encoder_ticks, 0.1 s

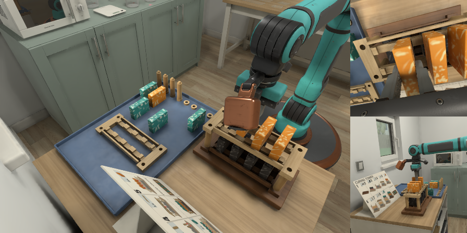R joints 2 4 89 0 87 -6, 702 -26 1018, 0 0 -100, -7 100 0, 25. Camera 1153 128 1436, -50 -51 -70, -71 71 -1
2074,2095,3060,2047,3034,1979,25

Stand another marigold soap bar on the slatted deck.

2074,2095,3070,2047,3024,1980,0
